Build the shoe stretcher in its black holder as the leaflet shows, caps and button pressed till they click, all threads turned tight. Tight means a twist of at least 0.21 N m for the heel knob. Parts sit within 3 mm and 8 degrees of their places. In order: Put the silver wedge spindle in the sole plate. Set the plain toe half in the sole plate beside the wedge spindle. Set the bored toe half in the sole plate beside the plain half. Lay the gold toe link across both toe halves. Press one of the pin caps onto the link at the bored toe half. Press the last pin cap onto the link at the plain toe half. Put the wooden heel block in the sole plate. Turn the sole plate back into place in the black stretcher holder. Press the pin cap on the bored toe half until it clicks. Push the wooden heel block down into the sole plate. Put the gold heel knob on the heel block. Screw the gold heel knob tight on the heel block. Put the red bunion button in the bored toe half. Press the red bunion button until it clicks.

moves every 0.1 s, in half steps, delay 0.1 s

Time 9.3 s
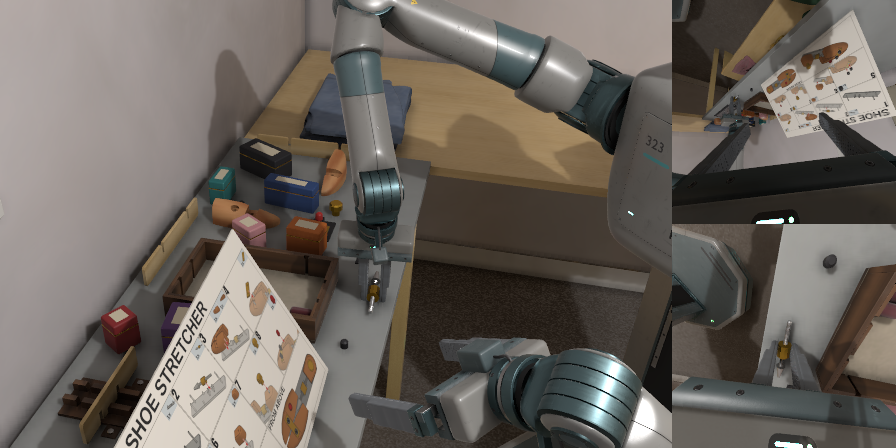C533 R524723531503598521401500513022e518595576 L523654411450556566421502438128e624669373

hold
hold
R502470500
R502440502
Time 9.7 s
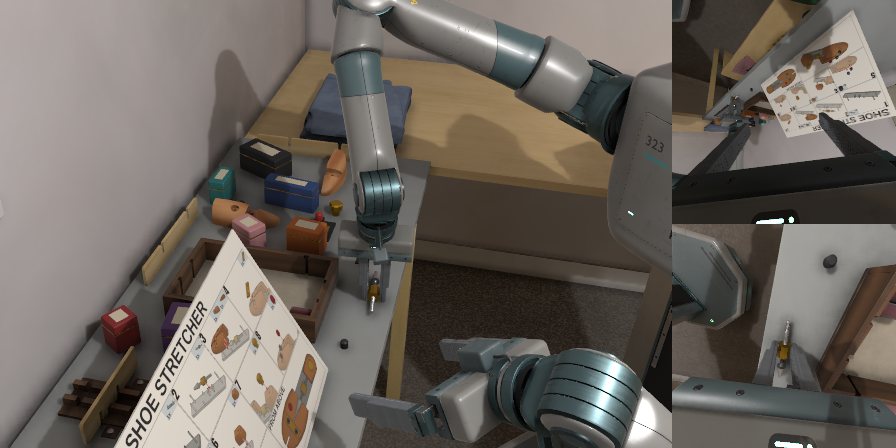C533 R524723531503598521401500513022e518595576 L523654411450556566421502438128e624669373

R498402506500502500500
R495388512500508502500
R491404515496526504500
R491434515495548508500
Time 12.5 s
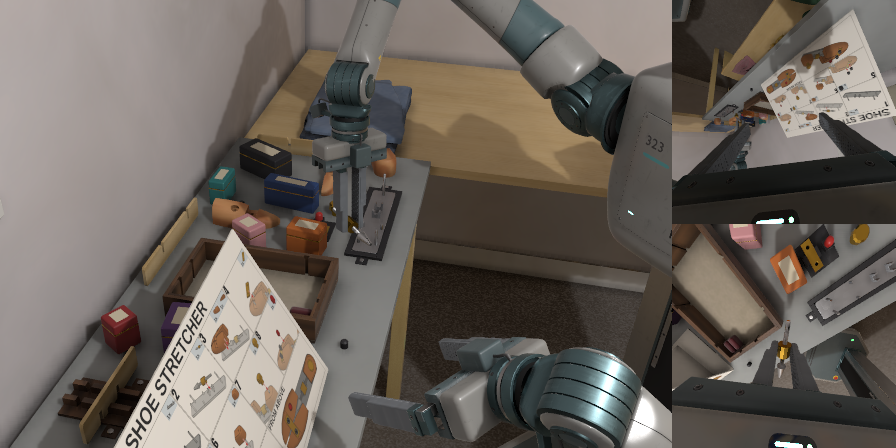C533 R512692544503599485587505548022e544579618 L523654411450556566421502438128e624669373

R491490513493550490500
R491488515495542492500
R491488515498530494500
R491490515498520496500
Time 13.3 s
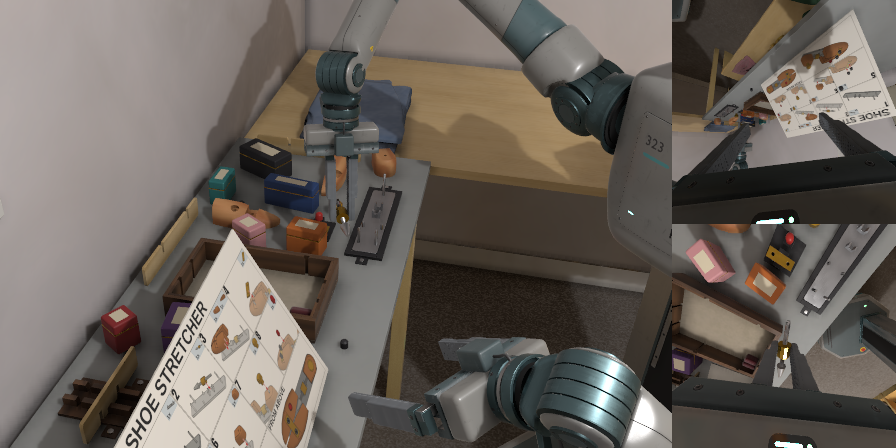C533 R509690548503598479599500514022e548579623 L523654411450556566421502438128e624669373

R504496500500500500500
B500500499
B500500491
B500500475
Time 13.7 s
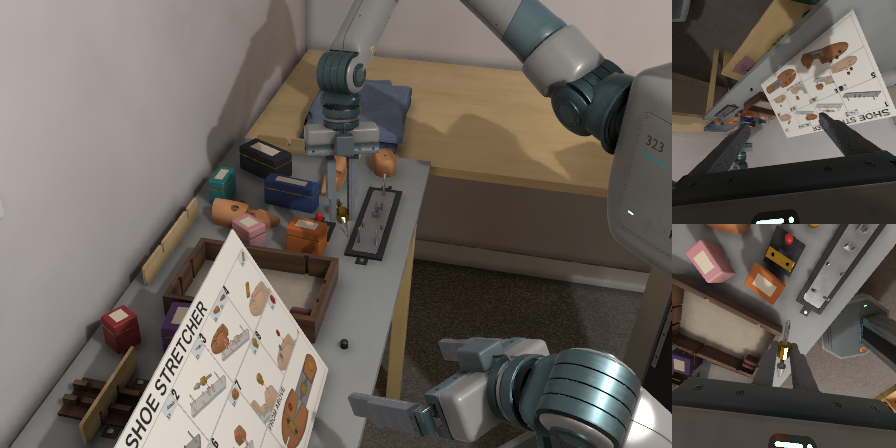C533 R509690549503598480599500513022e548579622 L523654412450556566421502439128e624669373

B500499457
B500499443
B500498435
B500499431
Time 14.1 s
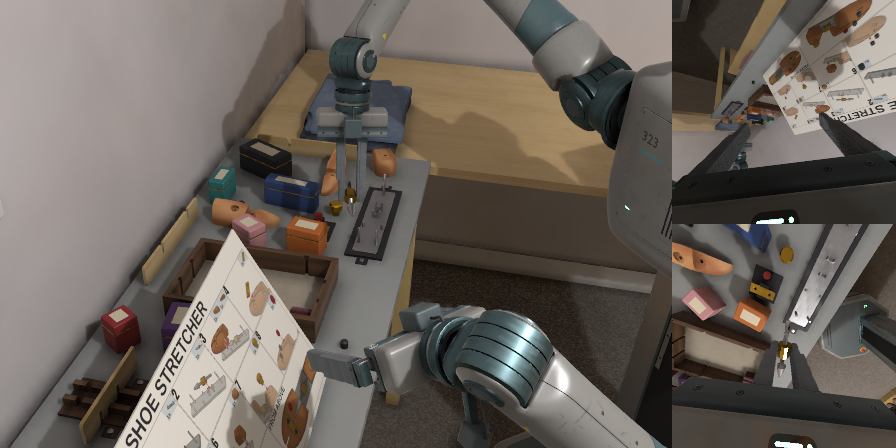C533 R515690573500598479600500498022e566579640 L508654435461556573412502452128e601669382

B500499433
B500499440
B500499453
B500499470
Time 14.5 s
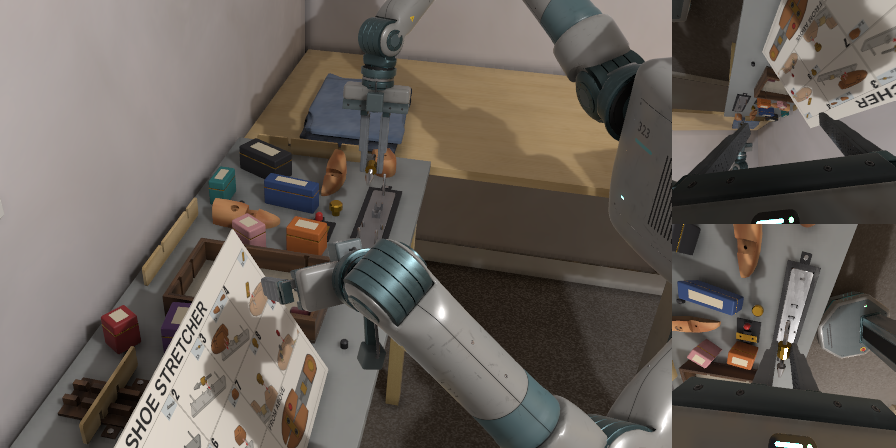C533 R526690596496598479598500482022e584579653 L497654461473556578406502466128e582669392

B500500487
hold
hold
hold
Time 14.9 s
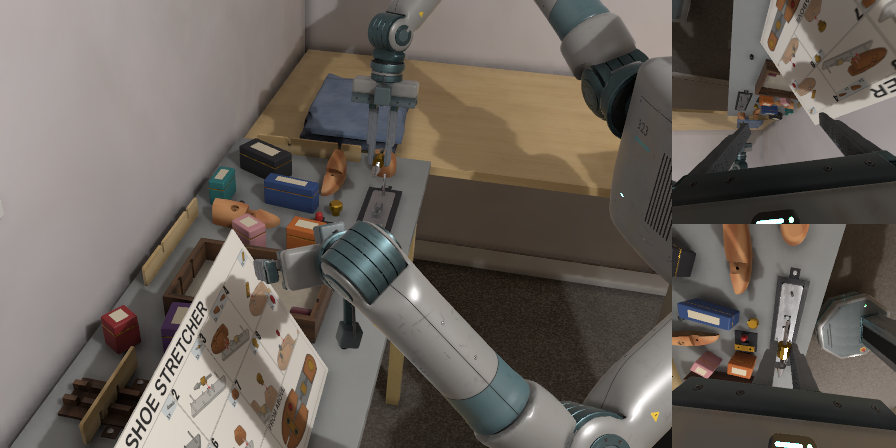C533 R529690601495598480598500478022e591579657 L495654467476556579405502470128e576669397

hold
R503500501
R504516500
R505534502 L503498497
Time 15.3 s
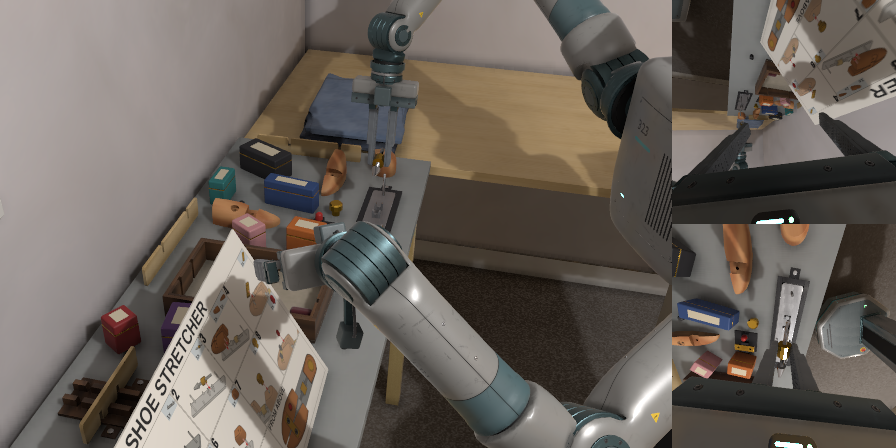C533 R529690601495598480598500478022e591579657 L495654468476556579405502470128e576669397

R506548504500502500500
R506548504
R506538504
R505526502
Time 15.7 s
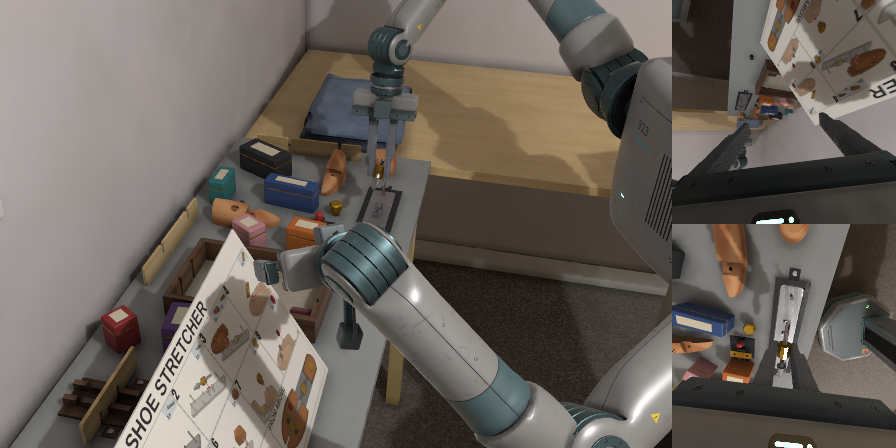C533 R529699602496598480597500478022e588581656 L495654467476556579405502470128e576669397

hold
R503504501
hold
hold
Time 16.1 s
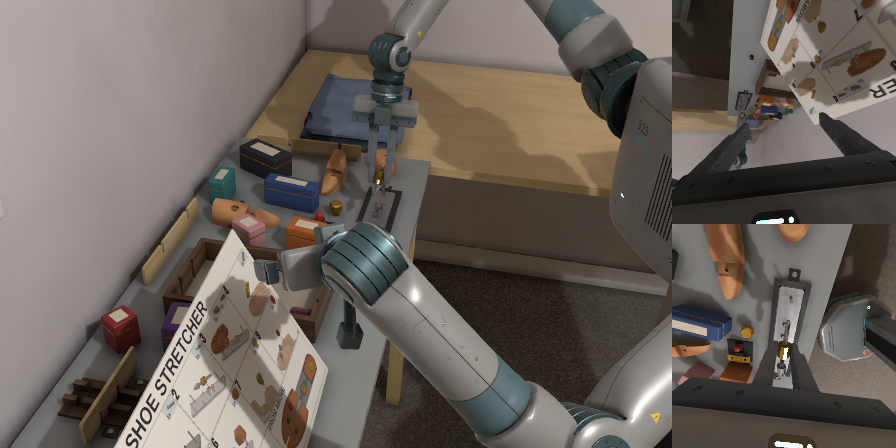C533 R529701602495598480597500477022e587583656 L495654467476556579405502470128e576669397

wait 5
R504496498
hold
R503496497
R503496497
hold
R504496498
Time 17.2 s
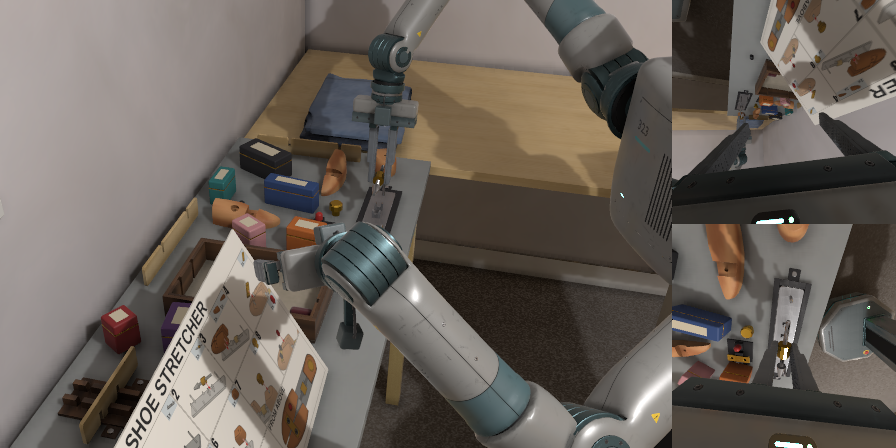C533 R530701602495598480597500477022e587583656 L495654467476556579405502470128e576669397

hold
R504500498
R504518498500502500500
R504538498498504501500
R504552498
R502554499
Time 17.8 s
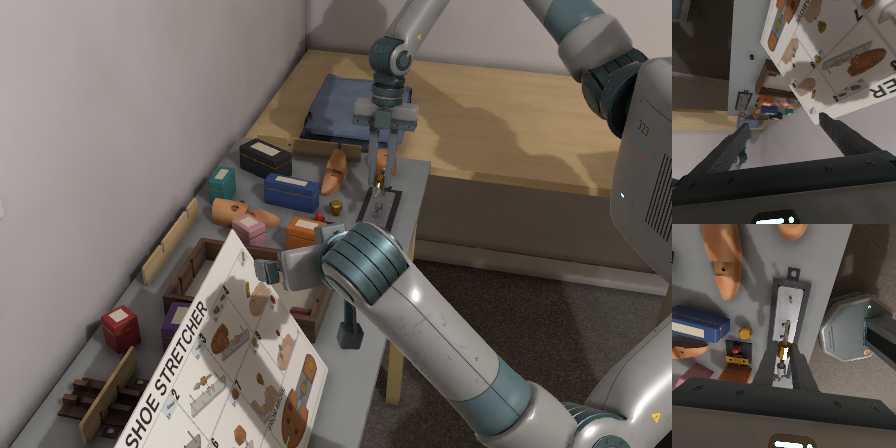C533 R530704602495598480597500477022e585584656 L495654467476556579405502470128e576669397

R502546499
R502534499
R504518498
hold
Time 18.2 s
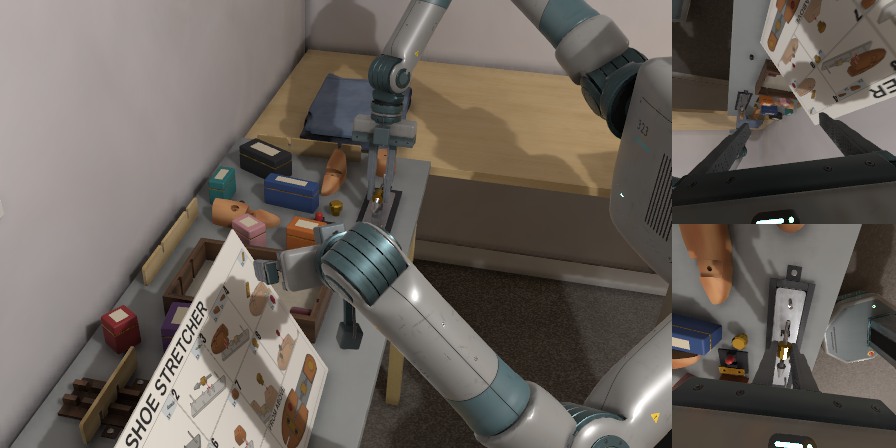C533 R530713602495598479597500476022e580587655 L495654467476556579405502470128e576669397

hold
hold
hold
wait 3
R502498499
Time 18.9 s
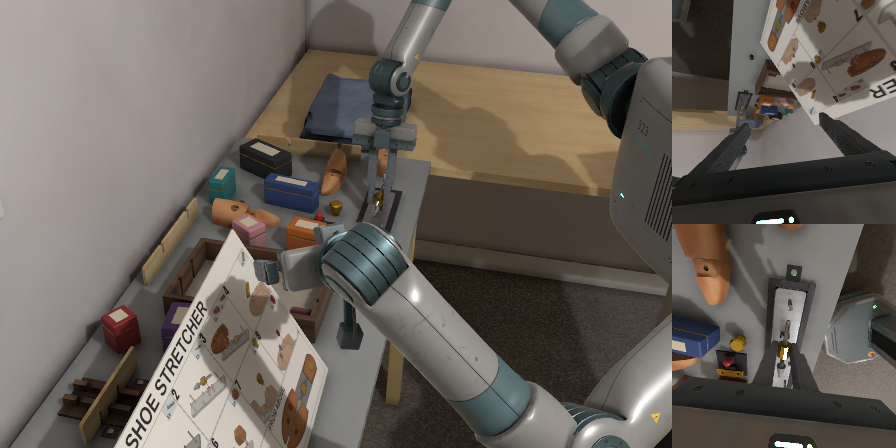C533 R530715602495598479597500476022e579588655 L495654467476556579405502470128e576669397

R500502500
R500508500
R500510500
R502512499
R502510499
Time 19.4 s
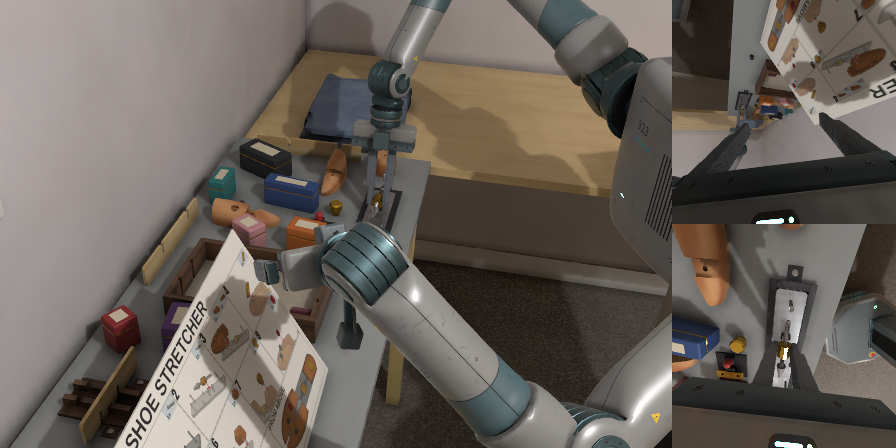C533 R529716602495598479597500476022e578589655 L495654467476556579405502470128e576669397

R502510499
R501510497e488512497
R504510498e488512497
R504510498e488512497
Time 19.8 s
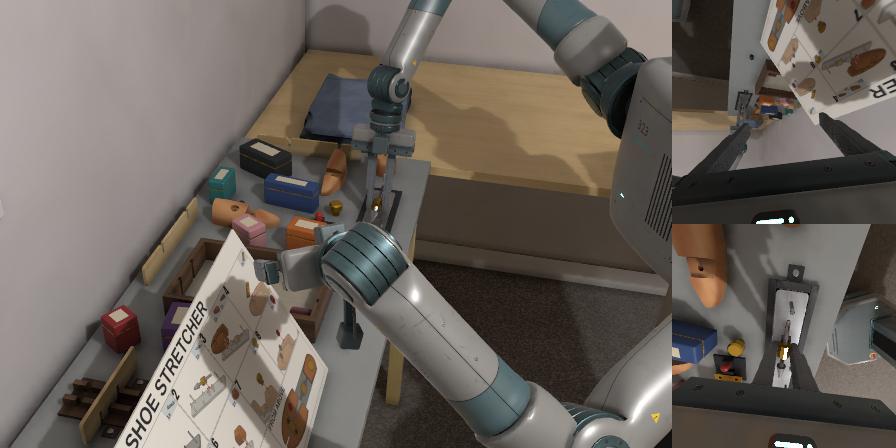C533 R529718602495598479597500476022e577590654 L495654467476556579405502470128e576669397

R504508498e489510496
Re492506497
R502500499
R502496499
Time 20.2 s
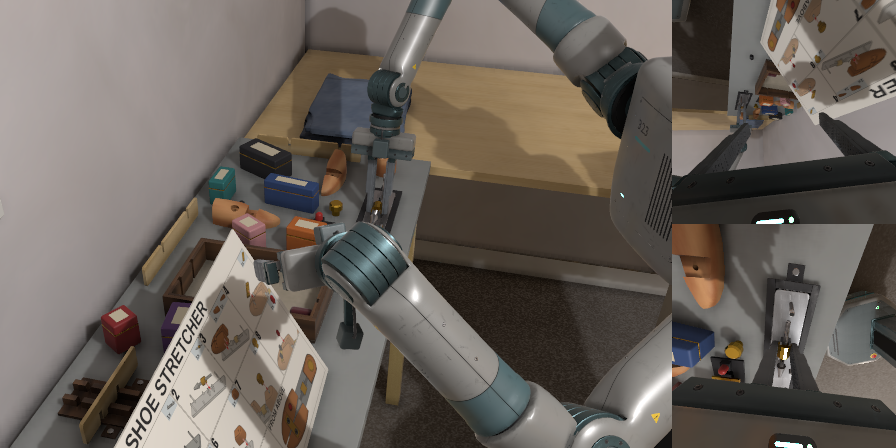C533 R529720602495598479597500476022e576591654 L495654467476556579405502470128e576669397

hold
hold
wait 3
R502498499500500500510
R502498499500500500507
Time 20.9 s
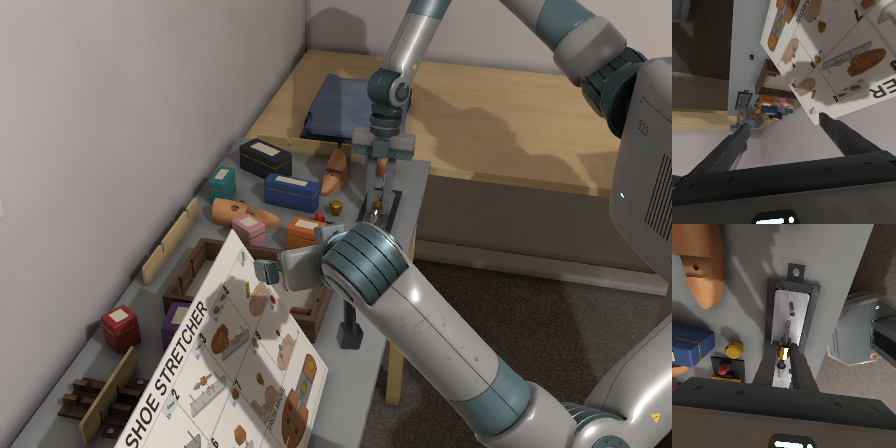C533 R529720602495598479597500476022e576591654 L495654467476556579405502470128e576669397

hold
hold
hold
hold
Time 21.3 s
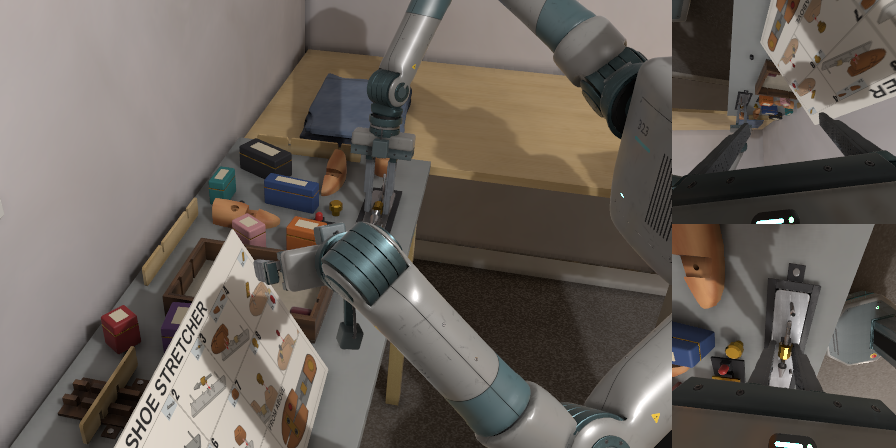C533 R529720602495598479597500476029e576591654 L495654467476556579405502470128e576669397

hold
hold
hold
hold
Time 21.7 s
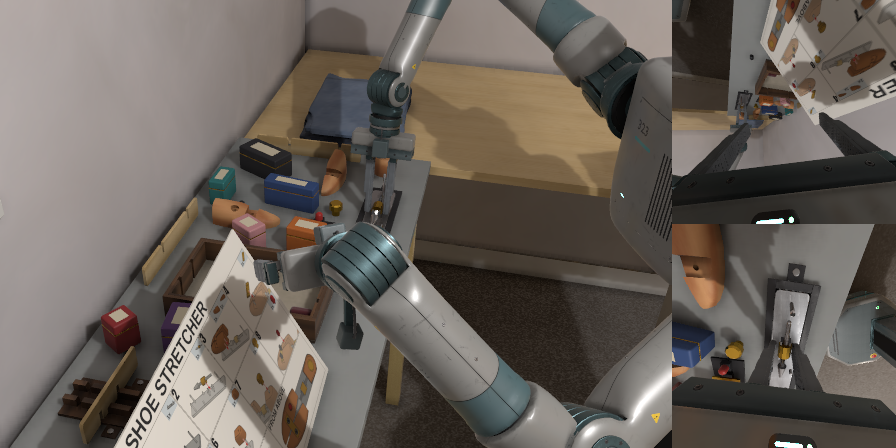C533 R529720602495598479597500476029e576591654 L495654467476556579405502470128e576669397

hold
hold
R504470498
R503442501502500499505
R498410510503498501500
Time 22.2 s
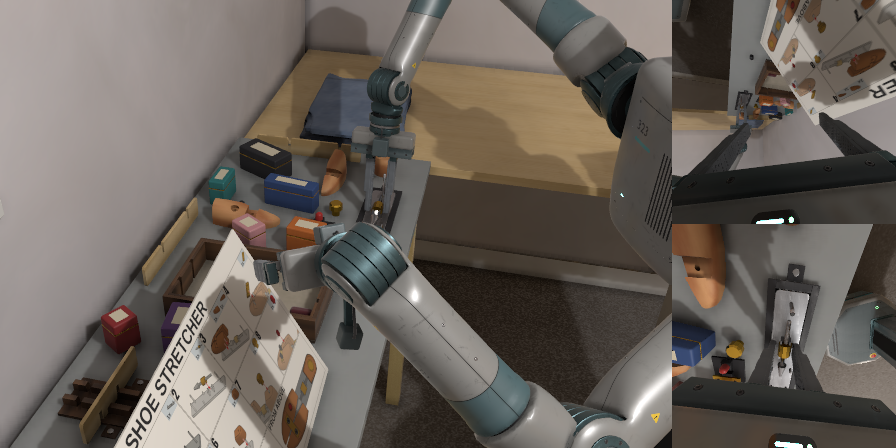C533 R529717602495598479597500476034e578589655 L495654467476556579405502470128e576669397

R493398523503494501516
R487410539505476506500
R482434552510456508510
R477462556514442511500
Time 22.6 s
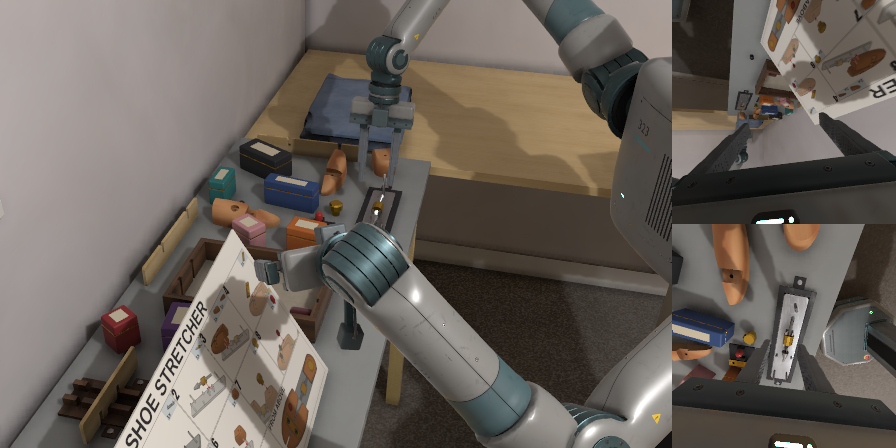C533 R528703607494598481599502483060e587585658 L495654467476556579405502470128e576669397

R476480555516436510510
R479490551516436510500
R481494550516436510510
R484496551515436509500
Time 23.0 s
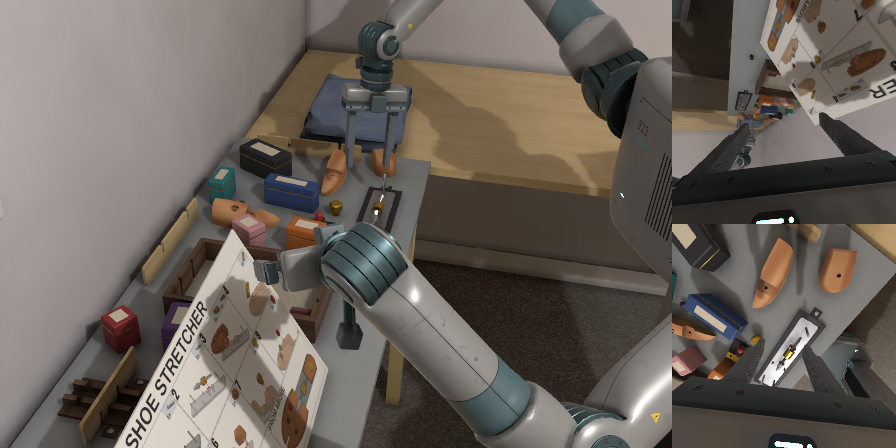C533 R523699616494599487597508521080e591588661 L495654467476556579405502470128e576669397

R482498552514434507500
R481498550513434505500
R481500550512434503500
R483498549512434501500
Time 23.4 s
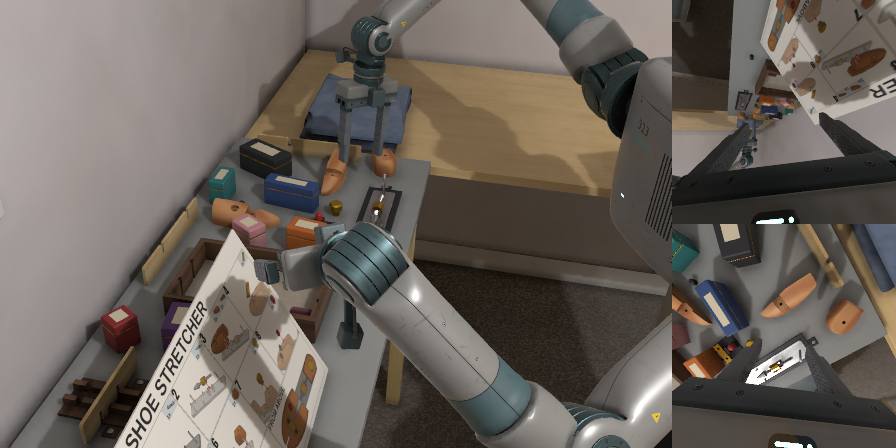C533 R520699625495600492581509558080e592591664 L495654467476556579405502470128e576669397

R483498549511434500500
R483498549509434500500
R483498549508434499500
R484500547508438499500
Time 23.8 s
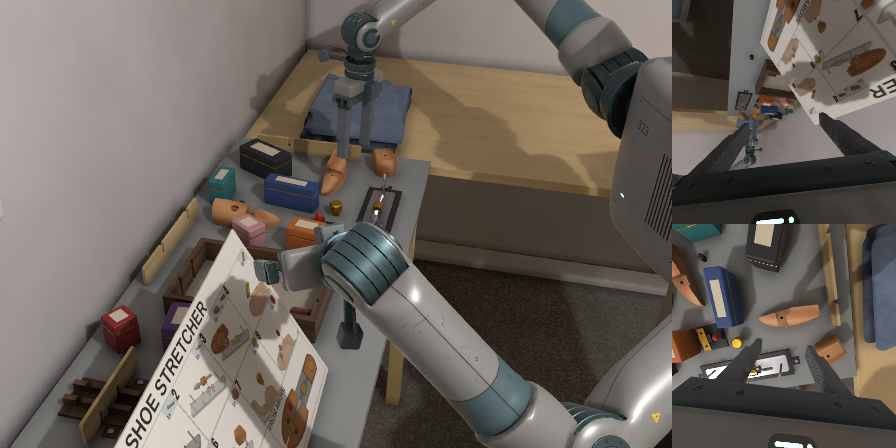C533 R516699634497600496552505585080e591595665 L495654467476556579405502470128e576669397

R484502547507444497500
R484508547505454498500
R484514547504466498500
R488520536502480499500
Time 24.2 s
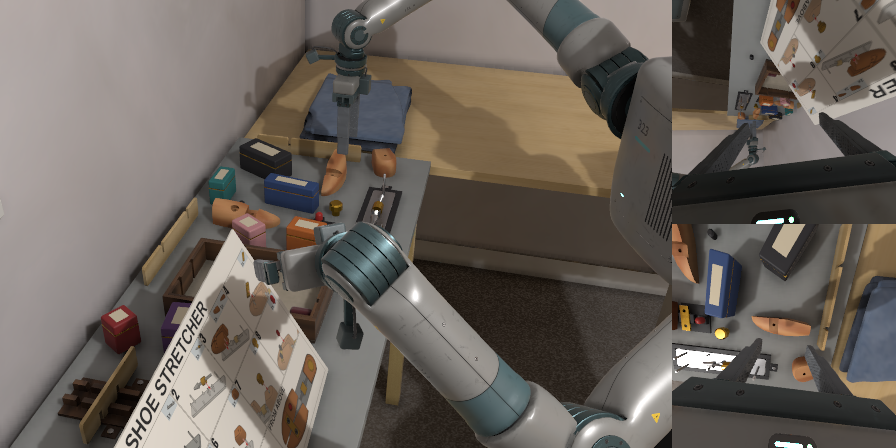C533 R513700643500600499522501597080e589598665 L495654467476556579405502470128e576669397

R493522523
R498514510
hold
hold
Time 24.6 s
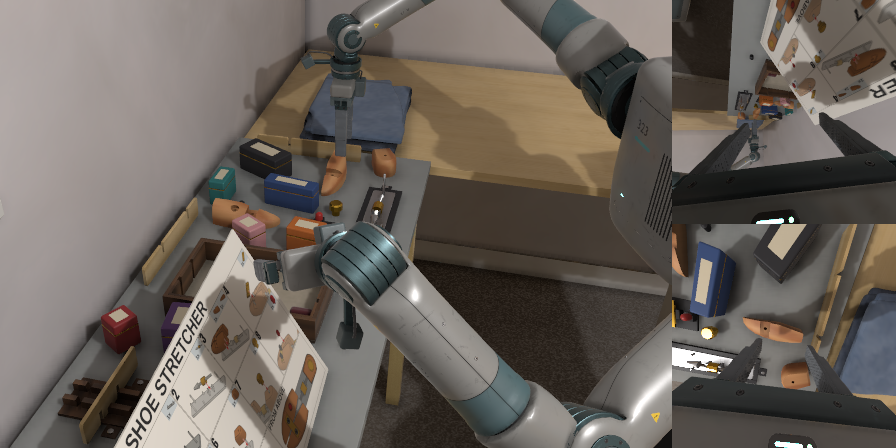C533 R511704647500600500516500599080e587601665 L495654467476556579405502470128e576669396

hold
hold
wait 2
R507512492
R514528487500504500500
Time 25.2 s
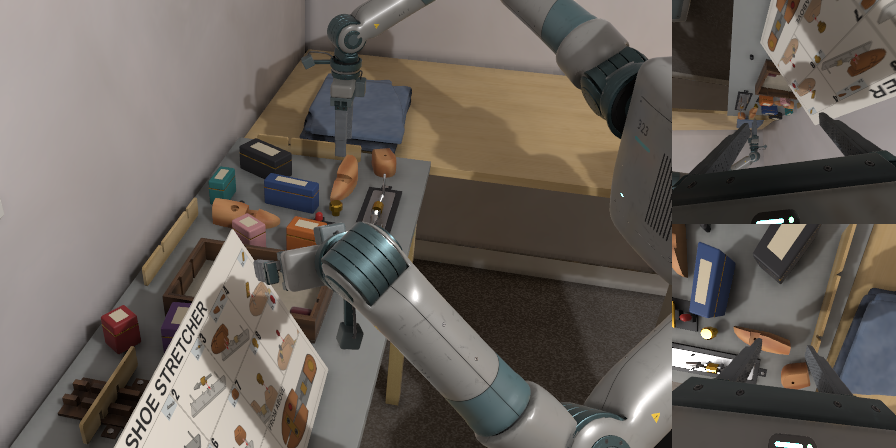C533 R511704647500600500516500599080e587601665 L495654467476556579405502470128e576669396

R516542486
R511546491
R506542495
R504534498e483518497
